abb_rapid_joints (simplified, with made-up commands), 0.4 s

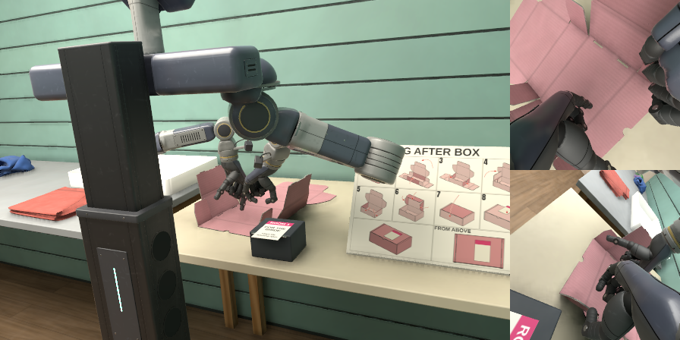R joints 59 64 -101 121 66 -61 -21, 352 -82 101, 13 -9 -99, 16 98 -7, 17, tips 17 25 107, 17 69 108, 6 43 74, -10 40 66, -22 39 60. L joints 25 63 -84 94 61 -95 45, 396 55 81, -53 20 -83, -78 28 56, 72, tips 15 12 123, 15 -106 124, 6 -44 74, -10 -40 66, -21 -39 60. Torso joints 569. Base. Camera -767 -640 532, 86 44 -25, 43 -90 -8
T_ROB_R: MoveAbsJ [59.0,64.1,-100.8,121.3,66.0,-61.0,-21.0], v10, fine, tool0;
T_ROB_R: g_MoveTo 16.9;
T_ROB_R: Set_thumb [16.9,24.5,106.8];
T_ROB_R: Set_index [16.9,69.3,108.0];
T_ROB_R: Set_middle [6.1,43.5,74.2];
T_ROB_R: Set_ring [-9.6,39.9,65.8];
T_ROB_R: Set_little [-21.7,39.3,59.5];
T_ROB_L: MoveAbsJ [24.7,62.7,-83.5,93.6,60.6,-95.4,45.1], v10, fine, tool0;
T_ROB_L: g_MoveTo 71.8;
T_ROB_L: Set_thumb [15.1,12.2,122.7];
T_ROB_L: Set_index [15.3,-105.7,123.7];
T_ROB_L: Set_middle [6.0,-43.5,74.2];
T_ROB_L: Set_ring [-9.7,-40.3,66.3];
T_ROB_L: Set_little [-21.3,-39.5,59.6];
Set_torso [569.1];
Set_base [0.0,0.0,0.0];

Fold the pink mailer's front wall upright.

T_ROB_R: MoveAbsJ [59.0,64.1,-100.9,121.2,66.0,-60.9,-21.0], v10, fine, tool0;
T_ROB_R: Set_thumb [17.3,24.4,107.0];
T_ROB_R: Set_index [16.9,69.3,107.9];
T_ROB_R: Set_middle [6.1,43.0,73.5];
T_ROB_R: Set_ring [-9.6,39.8,65.8];
T_ROB_R: Set_little [-21.5,39.3,59.6];
T_ROB_L: MoveAbsJ [24.7,62.7,-83.5,93.6,60.6,-95.3,45.0], v10, fine, tool0;
T_ROB_L: g_MoveTo 96.0;
T_ROB_L: Set_thumb [13.7,26.5,115.1];
T_ROB_L: Set_index [18.3,-120.9,115.5];
T_ROB_L: Set_middle [4.5,-72.6,106.6];
T_ROB_L: Set_ring [-11.7,-52.8,93.9];
T_ROB_L: Set_little [-21.3,-41.5,76.1];
